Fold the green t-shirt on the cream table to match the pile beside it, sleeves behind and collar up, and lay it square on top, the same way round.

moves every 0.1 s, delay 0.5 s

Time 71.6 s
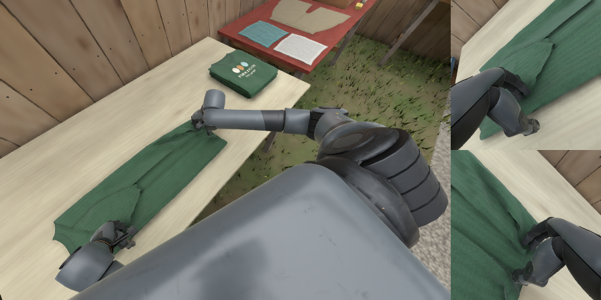C560 R475655367513599489425517564050t517514624i527581624m506580625r484580621e571589323 L418653255514598490578483439050t517487624i527420625m506420625r484419621e410578159

R499501501 L505492505502502501500e584543488
L498493497500500502500e601539497
R500500501i500499500 L495494494499500502500e593527509
R499501501 L497496497500501502500e574518517
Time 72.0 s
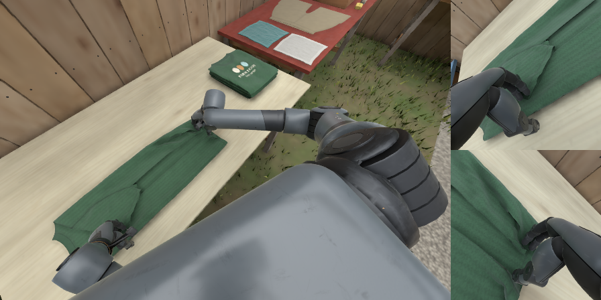C560 R476655367514599489425517564050t517514624i527581624m506580625r484580621e571589323 L419650255512599490576484437050t517487624i527420625m506420625r484419621e414579157

L499498500e543509514
Le515503506
R500500500
hold
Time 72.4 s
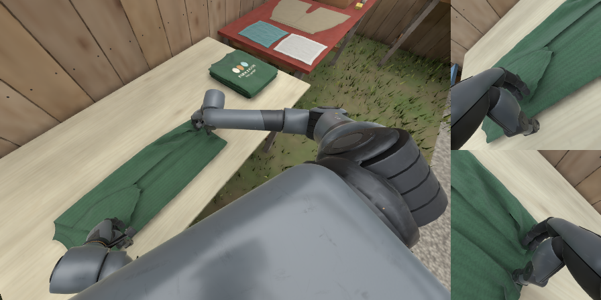C560 R475655367513599489425517563050t517514624i527580624m506580625r484580621e570589324 L418647256511599492576486436050t517487624i527420625m506420625r484419621e452595156

R500500500i500501501
hold
L499500501
R499500501 L498499503
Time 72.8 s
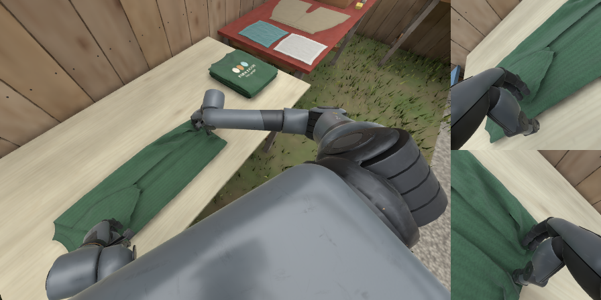C560 R475655367514599489425517563050t517514624i527579624m506580625r484580621e570589324 L418646256509599492575488435050t517487624i527420625m506420625r484419621e464597160

R498500501 L498497506500501501500
R498500502 L498496508500502501500
R498500502i500500499 L497497509
R498500502 L496496510501502500500
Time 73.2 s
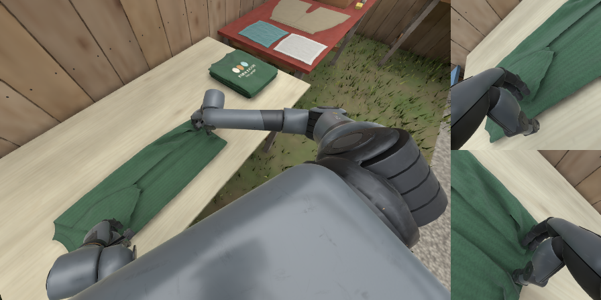C560 R475655367513599489425517563050t517514624i527580625m506580625r484580621e570589324 L418646256509599492575488435050t517487624i527420625m506420625r484419621e463597160

R497501503 L496495512501503501500
R496500504 L495494514501503501500
R496500504 L495494516501503501500
R495500505 L495493518501504501500
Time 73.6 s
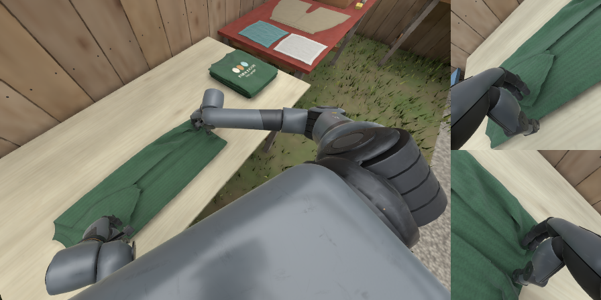C560 R474655368513599489425517564050t517514624i527580625m506580625r484580621e569589324 L417645260508599492574489434050t517487624i527420625m506420625r484419621e461600162

R495500506 L495493520501505501500
R494500506 L495492521502506501500
R494500506 L495492522502506501500
R494500506 L495493522502506502500
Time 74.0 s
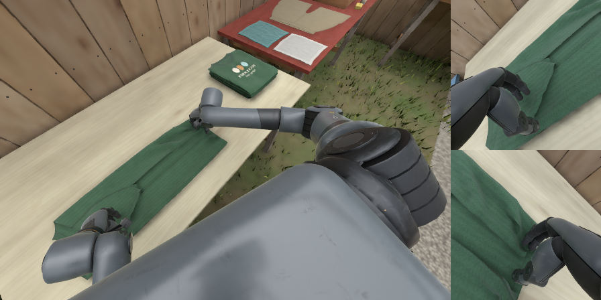C560 R473655369514599489425517564050t517514624i527580624m506580625r484580621e567589325 L415643265507600493571491430050t517487624i527420625m506420625r484419621e457605167

R494500507 L496493522502506502500
R494500506 L497493521502506501500
R494500506 L497494520502506501500
R494499505 L497494518502505501500
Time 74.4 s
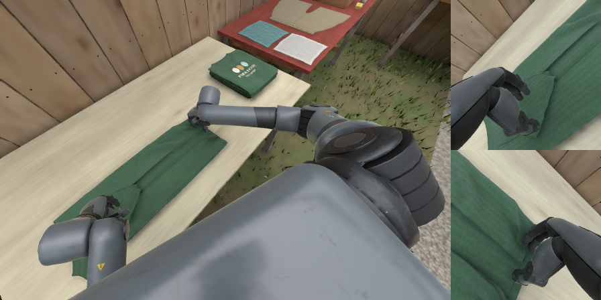C560 R470655372514598489425517563050t517514624i527580624m506580625r484580621e564589326 L413639274505600495565493424050t517487624i527420625m506420625r484419621e450610174

R495500505 L498495516501504501500
R496500504 L499496514501504501500
R497500504 L499496513501503501500
R497499503 L499497510501503500500
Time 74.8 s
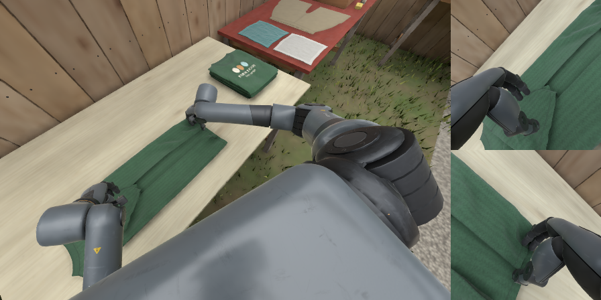C560 R467655375514598489425517563050t517514624i527580624m506580625r484580621e561589327 L411636284502600497558497418050t517487624i527420625m506420625r484419621e443613182

R497500503 L500498508501503500500
R498500502 L500498507
R499500501 L500498505501501500500
L500499502
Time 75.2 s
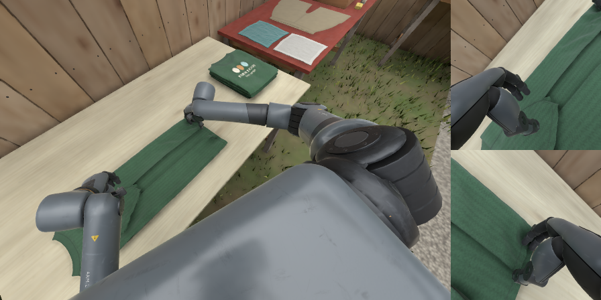C560 R465655377514598489425517563050t517514624i527580624m506580625r484580621e558589328 L410634290500600498553499415050t517487624i527420625m506420625r484419621e439615187

hold
L500500500
hold
hold
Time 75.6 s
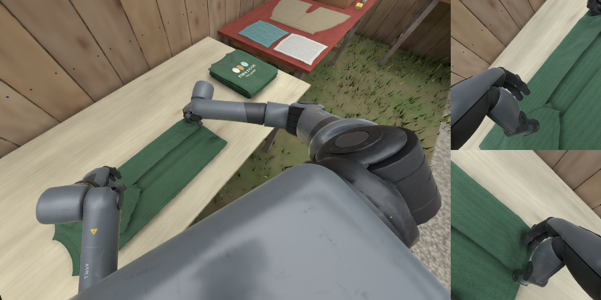C560 R465655378514598489425517563050t517514624i527580624m506580625r484580621e557589328 L410634294500600500550500414050t517487624i527420625m506420625r484419621e438615190

R500498500t500502500i500498500m500497500r500497500 L500500502500501500500t500497500i500502500m500502500r500502500
R500496500t500504500m500499500r501494500 L501499504t500496500m500501500r500504500
R500495500500499500500t501515498i499492500m500496499 L501498505500501500500t501486498i499507499m500504499
R500495500500498501500t500502500i500499501m500499500r500498500 L501498505500502500500t500499500i500501500m500501500
R500494500t500511498i499493499m500495499r500496499 L501499506500502500500t500490498i500506499m500504499
R501494500501499501500t499494501i500502500m500499500r500502500 L502498506500502501500t499505501i500499501m500500501
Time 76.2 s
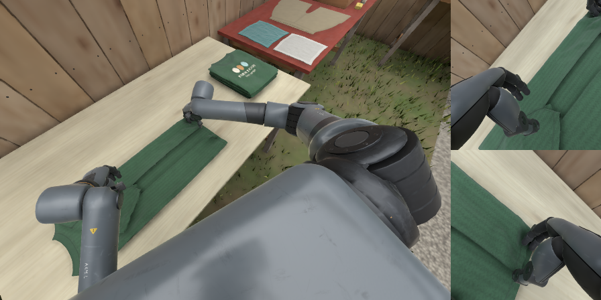C560 R464655378514599489425517563049t517514624i527580624m506580625r484580621e557589328 L410634294500600500550500413049t517486624i527420625m506421625r484420621e438615190

R501494500 L502498507500502500500
R500494499500499501500m500502501r500503500 L502498508500502500500
R500493499500498501500 L502498509500503500500
R501493499501498501500 L503498510500503500500
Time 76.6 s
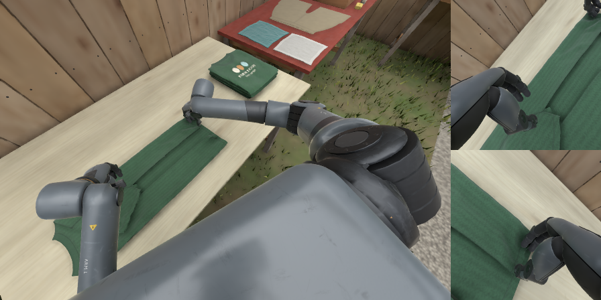C560 R464652378513599490423516562037t517522623i526575625m506576624r485574621e558588328 L410633296500600500548500412038t517479623i526424624m506423624r485423621e436616192

R501493499501498501500 L504499512500503500500
R501493500501497501500 L505499514500503500500
R501494499501494501500 L505499515500505500500
R502494498500491502500 L506500517500507500500
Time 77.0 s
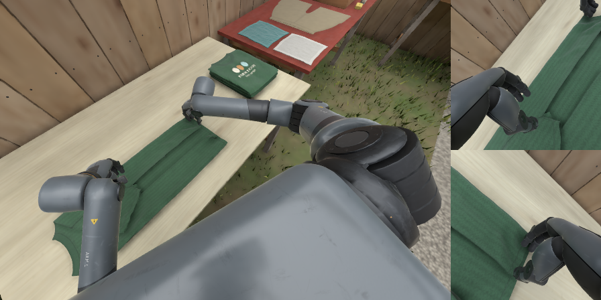C560 R465649377511599491422514560043t517517624i526576625m506577625r485576621e559587329 L412632301500600500544500410043t516482624i526423625m506423625r485423621e435616196

R504494497500489502500e510490503 L508500521500508500500
R506494495500487502500 L510500524501509500500
R509494492500486502500 L511500527501510500500
R511494490500486502500 L513501530500510500500
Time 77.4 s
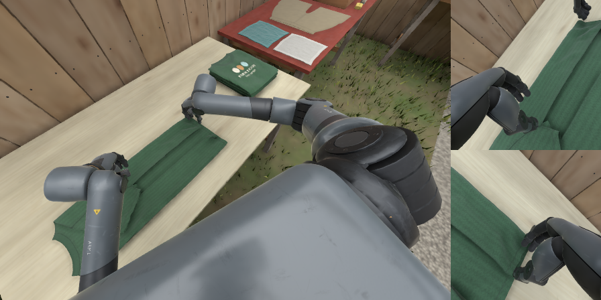C560 R465646377510599494417512555043t517517624i526576625m506577625r485576621e561586329 L414632307500600500538500407043t516483624i526423625m506423625r485423621e432617201

R512493489500485502500 L515501533500510500500
R513494488500484502500 L516501536500511500500
R515495486500483502500 L517501537501511499500
R517495485500483502500 L518501538501512499500
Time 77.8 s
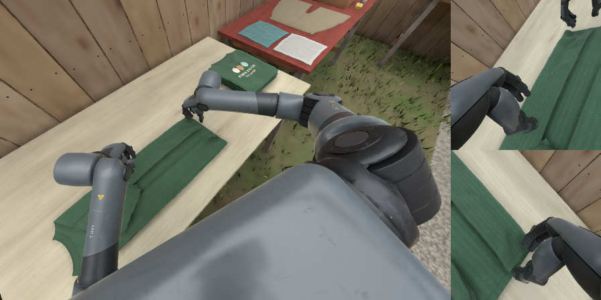C560 R468644375508600495409509540043t517517624i526576625m506577625r485576621e566582330 L418632316499600500526500403043t516483624i526423625m506423625r485423621e429617210

R517495484500483502500 L518502538500512500500
R517496484500482502500 L518502538500512500500
R516497485500482502500 L518502537501512500500
R515498487500482502500 L517502535501512500500e491485530
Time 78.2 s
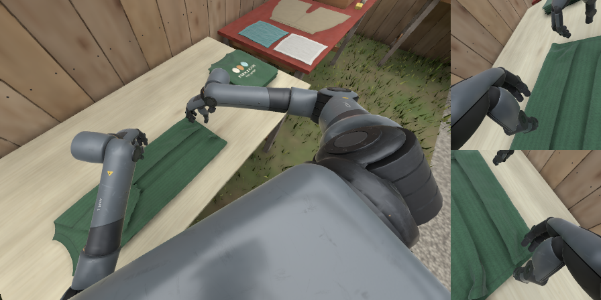C560 R473642369506600498401506516043t517517624i526576625m506577625r485576621e574578329 L425633332500600500510500400043t516483624i526423625m506423625r485423621e426615224

R513499488500483502500 L516503532501511500500e487482528
R511500488500484501500 L513503529501509500500e493483526
R511501488500485500500 L514504528501508499500e498483526
R511502488500485499500 L515505529501508499500e495480527
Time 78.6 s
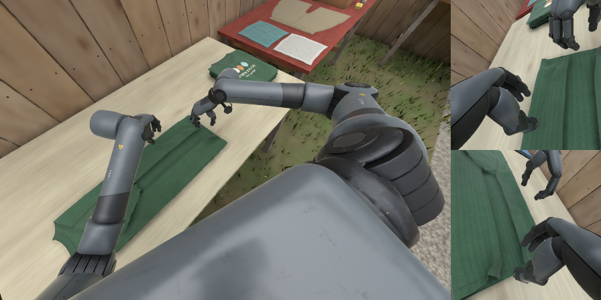C560 R481639362502600500401502486043t517517624i526576625m506577625r485576621e581573328 L434634351499600499489499401043t516483624i526423625m506423625r485423621e424610240

R510503489499486499500 L514506528501508500500e492476527
R508503490499486500500 L512507526500507500500e497477525
R507504490500487500500 L511508523500507499500e502479523
R507504491500487500500 L511508520501507499500e504481521
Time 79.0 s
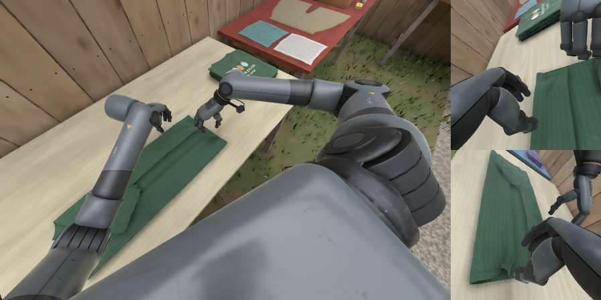C560 R486640357500600501407500462043t517517624i526576625m506577625r485576621e583571327 L440636364500600500475500403043t516483624i526423625m506423625r485423621e421602252

R507504492500488500500 L509507517501506500500
R506504494500489499500 L508507514501506500500
R505505495500489499500 L506508511500506500500
R503504496500490500500 L505508509500505500500
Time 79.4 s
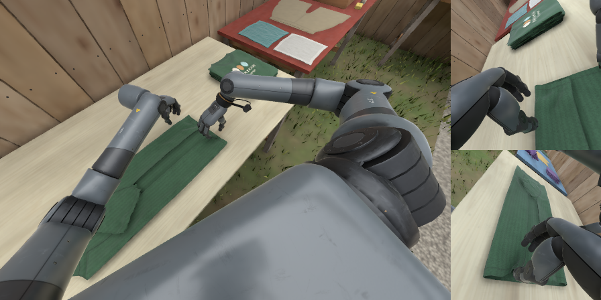C560 R490641353500600501416500446043t517517624i526576625m506577625r485576621e584571327 L445639374500600499465499406043t516483624i526423625m506423625r485423621e420592264

R502504498500493500500 L504507506500504500500
R501505499500495500500 L502507503
R501506499 L502507502501501500500
R501506499500499500500 L501507502
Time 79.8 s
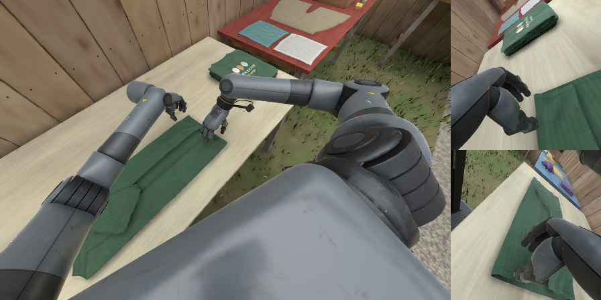C560 R492643350500600501429501430043t517517624i526576625m506577625r485576621e582572327 L449643381500600500455500411043t516483624i526423625m506423625r485423621e424586272

R501507499500499499500 L502507502500501500500
R501508499 L502508501
R501507499500499500500 L501507501
R500507499 L500506501
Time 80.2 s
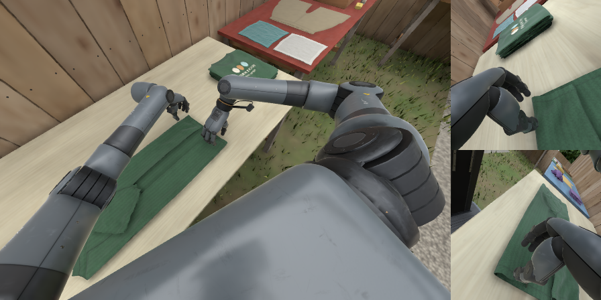C560 R493646349500600501433500426043t517517624i526576625m506577625r485576621e581573327 L450646383500600500453500412043t516483624i526423625m506423625r485423621e428584275

R500506499 L501505501
R500506499500499500500 L500506500
R501506500 L500506500500501500500
R500505500 L500505500
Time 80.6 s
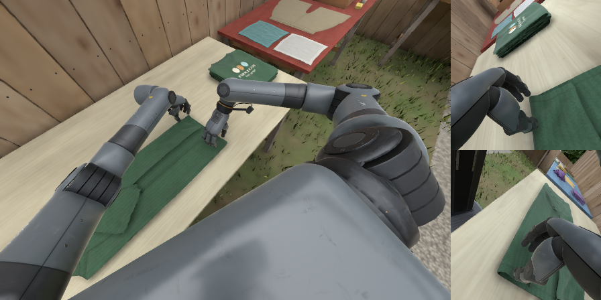C560 R493648349500600501434501425043t517517624i526576625m506577625r485576621e580575327 L450649383500600500452500412043t516483624i526423625m506423625r485423621e431583276

R500503500
hold
L500500500
hold
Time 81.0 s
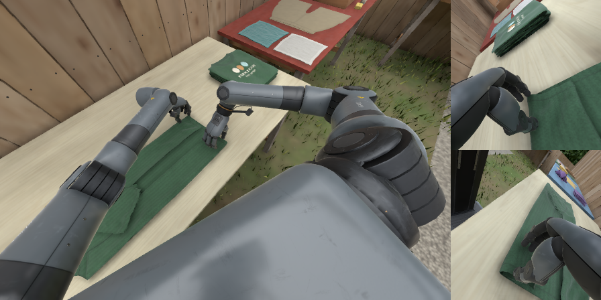C560 R494651349500600500435501424043t517517624i526576625m506577625r485576621e579576327 L450652383500600500451500413043t516483624i526423625m506423625r485423621e433582277

hold
hold
hold
hold
R500499499
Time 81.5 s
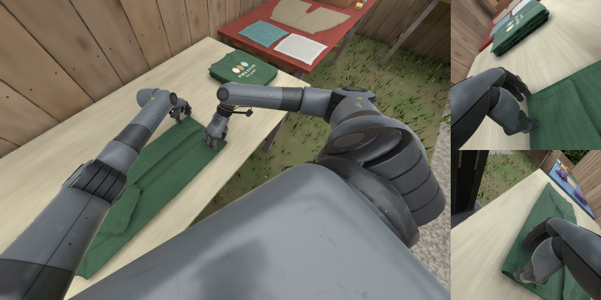C560 R494652349500600500435501424043t517517624i526576625m506577625r485576621e579577327 L450652384500600500451500413043t516483624i526423625m506423625r485423621e434582278

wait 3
R499503499 L502502499
R499505499 L504504498
R499506499 L505505498
R499505499 L503504499
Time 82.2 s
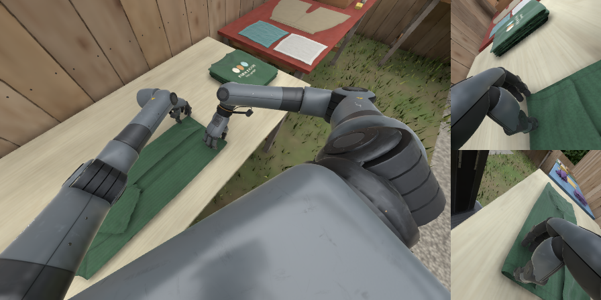C560 R494652348500600500435501424043t517517624i526576625m506577625r485576621e579577327 L450652384500600500451500413043t516483624i526423625m506423625r485423621e434582278

R500503499 L501503499
hold
hold
hold
R500500500 L500501500
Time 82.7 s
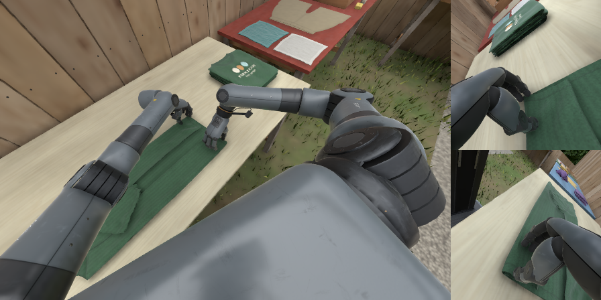C560 R493654348500600500435501424043t517517624i526576625m506577625r485576621e578578327 L452654383500600500451500413043t516483624i526423625m506423625r485423621e434583277

R500502500 L500502500
R500503500 L501503500
R500504500 L501504500
R500503500 L500503500
R500503500 L499503500
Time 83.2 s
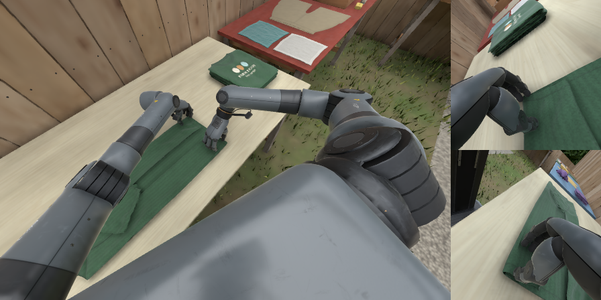C560 R493654348500600500435501424043t517517624i526576625m506577625r485576621e578578327 L452655383500600500451500413043t516483624i526423625m506423625r485423621e435583277

R500503500 L500504500
R500503500 L500504500
R500503500 L500504499m500500499
R500503500
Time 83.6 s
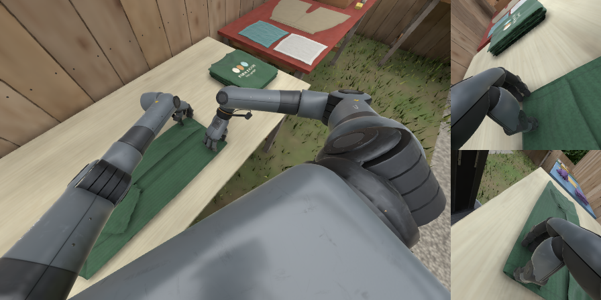C560 R493656348500600500435501424043t517517624i526577625m506577625r485576621e578579327 L452656383500600500451500413043t516483624i526423625m506423625r485423621e436583278

R500503500m500500499 Lt501500500
L500504500i500500499
Lm500500501
L500504499
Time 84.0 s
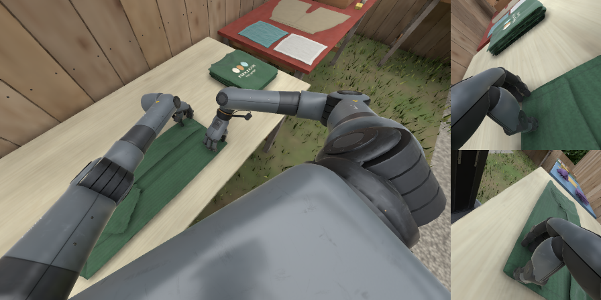C560 R493657348500600501435501424043t517517624i526577625m506577625r485576621e578579327 L452657383500600501451500413043t516483624i526423625m506424625r485423621e437582279

Rt501501499
R500503500m500500501
Li500500501
Rt500505500i500495500m500496500r500495500 Lt500494500i500504501m500504501r500505500
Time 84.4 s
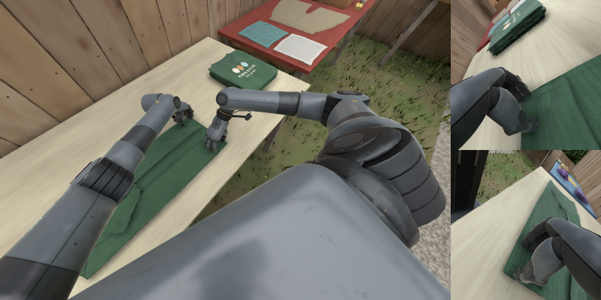C560 R493657348500600501435501424044t517516624i526576625m506576624r485576621e578579327 L452657384500600501451500413043t517483624i526424624m506424624r485423621e438582279

Rm500496500 L499505499
R500504501m500495500r500495500 Li500505500m500505500r500505500
Rt500504500i500495500m500496500r500495500 Lt500495500i499506500m500506500r500505500
Rm500496500r500495500 Lt500495500i499506500r500504500
Ri500495500m500496500r500495500 Lt500494500i499506500m500505500r500504500
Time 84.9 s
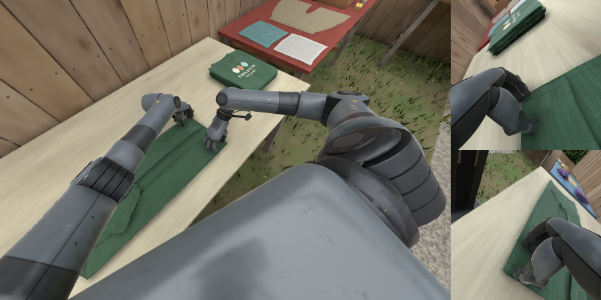C560 R493657348500600501435501424042t517517623i526575625m506576624r485575621e577579327 L452657384499600501451500413041t517482624i526424625m506425625r485424621e437582279

Rt500504500i500495500m500496500r500495500 Lt501494500i499506500m500505500r500504500
Ri500495500m500496500r500495500 Lt501494500i499506500m500505500r500504500
Rt500504500i499495500m500496500r500495500 Lt501493499i499507499m500505500r500504500
Rt500505500i499494500m500496500r500495500 Lt500493499i499507499m500505500r500504500
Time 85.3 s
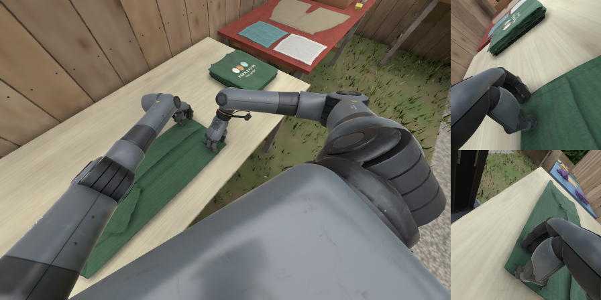C560 R493657348500600501435500424034t517520623i526571625m506571624r485569621e577579327 L452657384500600501451501413032t516478624i526429625m506430625r485430621e438582279

Ri499494500m500495500r500495500 Lt500493499i499506499m500505500r500504500
Rt500505500i499493499m500495500r500495500 Li500505500m500505500r500504500
R502503501t500506500i499493499m500495500r500495500 Lt501494500i500504500m500505500r500504500
Rt500506500i499493499m500495500r500495500 Lt501494500i500505500m500505500r500504500
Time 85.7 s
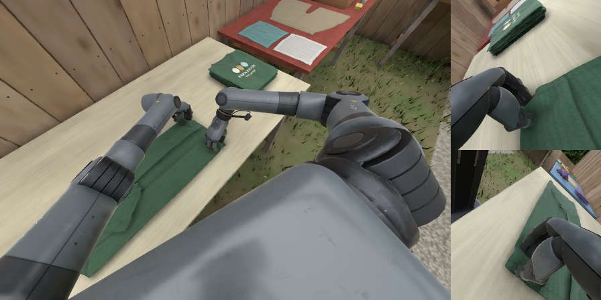C560 R493657348500600501435500424027t517523623i525567625m506566624r486562621e577579327 L452657384500600501451501413020t517473624i525437625m506437624r486436621e438582279

R501504501t500506500m500495500r500495500 Lt501496500i499506500m500505500r500505500
R501504501t500507500i499494500m500495500r500495500 L500505499t500498499i499506500m500505500r500505500
Rt501508500i499494500m500495500r500494500 Li499507499m500506500r500505500
Rt501509500i499493500m500494500 Li499507498m500506499r500505500
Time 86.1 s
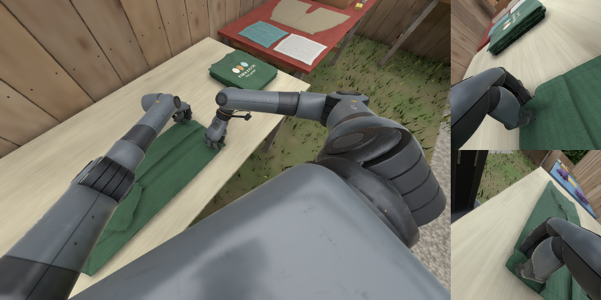C560 R493657348500600501435500424020t517526624i525562625m506562625r487557621e577579327 L452657384499600501451500413011t516470624i524442625m506442625r486440621e438582279

Rt501504499i499492499m500494500 Lt501491498m500502498r501506500
Ri499492498m500494500 Lt503477493i499511495m500505496
R501504501t501512497m500497498 Lt505466487i499517492m500508495
Rt503526492i499489495m500495496 L499505499t505463484i498519491m500510495
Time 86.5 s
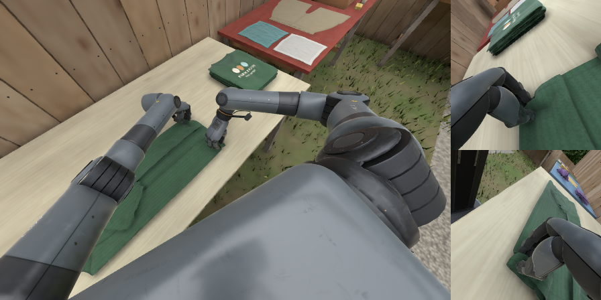C560 R493657348500600501435501424010t516530624i524557625m506556625r487551621e578579327 L452657384499600501451500413006t516469624i524446626m506446625r487446621e438582279

Rt504537485i499483492m500492495
Rt505538482i498479490m500490495 Li498521490
Lt506464483m500512494
R501504501t506535483
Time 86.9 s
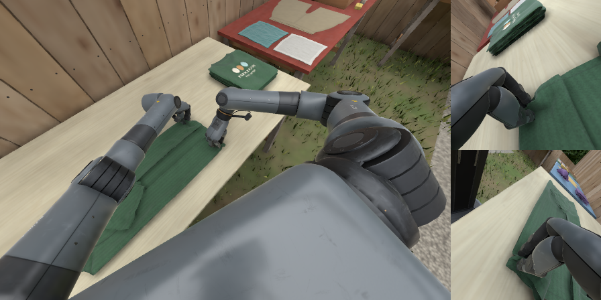C560 R493657348500600501435501424004t516531625i524551625m506551625r487547621e578579327 L452657384499600501451500413003t516468624i524449625m506448625r487452621e438582279

Rm500489494
Rt506535483
hold
hold
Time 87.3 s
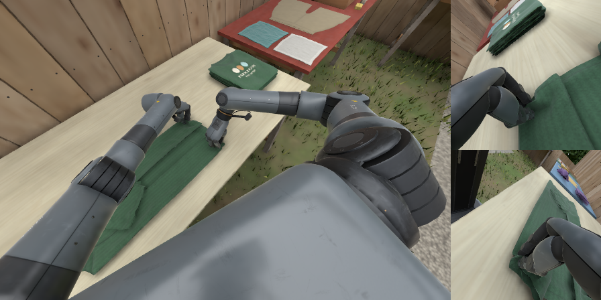C560 R493657348500600501435501424000t515537624i524552625m506553625r487547621e577579327 L452657384499600501451500413002t516466624i524449625m506447625r487452621e438582279

hold
R500504501
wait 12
R499498499 L497499498
R497492497 L495493496e477508490
R496488495 L495488495e475506489
R495485494 L495486493500501500500e480504490
R495484493 L495485492
R495485493 L495485493
R494485494 L494485493
